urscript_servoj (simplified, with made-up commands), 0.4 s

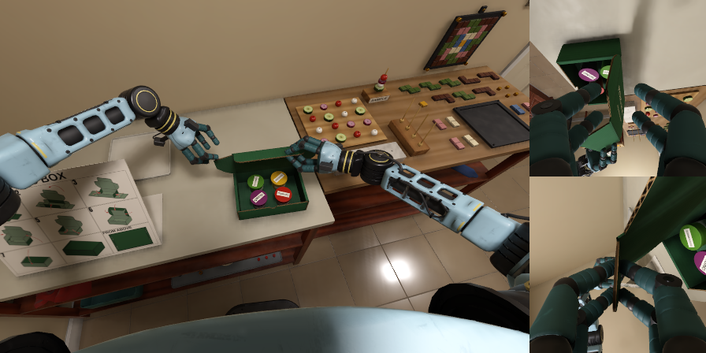R joints 22 52 -48 92 -33 30 -81, 523 -126 229, 47 86 -20, -40 1 -92, 0, tips 19 -6 129, 19 7 131, -19 5 129, -19 -7 131. L joints 74 37 -90 72 109 -59 -158, 561 108 216, 3 -53 -85, 100 -4 6, 35, tips 18 26 131, 19 -25 131, -19 -25 131, -19 25 131. Torso joints 912. Base. Head -6 57. Camera 123 -8 738, 54 -5 -84, -10 -99 0
right: servoj([0.3766, 0.9065, -0.8334, 1.6033, -0.5720, 0.5292, -1.4210])
right: rq_move(255)
right: set_thumb([0.019, -0.006, 0.129])
right: set_index([0.019, 0.007, 0.131])
right: set_middle([-0.019, 0.005, 0.129])
right: set_ring([-0.019, -0.007, 0.131])
left: servoj([1.2910, 0.6459, -1.5651, 1.2614, 1.9038, -1.0267, -2.7595])
left: rq_move(176)
left: set_thumb([0.018, 0.026, 0.131])
left: set_index([0.019, -0.025, 0.131])
left: set_middle([-0.019, -0.025, 0.131])
left: set_ring([-0.019, 0.025, 0.131])
set_torso([0.912])
set_base([0.000, 0.000, 0.0000])
set_head([-0.1010, 0.9985])

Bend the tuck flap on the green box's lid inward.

right: servoj([0.1474, 0.5686, -0.4948, 1.3182, -0.5031, 0.8511, -2.2664])
right: set_thumb([0.018, 0.014, 0.117])
right: set_index([0.019, -0.028, 0.104])
right: set_middle([-0.019, -0.023, 0.109])
right: set_ring([-0.019, 0.028, 0.104])
left: servoj([1.2922, 0.6452, -1.5650, 1.2603, 1.9040, -1.0280, -2.7591])
left: set_thumb([0.018, 0.026, 0.132])
left: set_index([0.019, -0.025, 0.132])
left: set_middle([-0.019, -0.026, 0.132])
left: set_ring([-0.019, 0.025, 0.132])
set_torso([0.911])
set_base([0.000, 0.000, 0.0001])
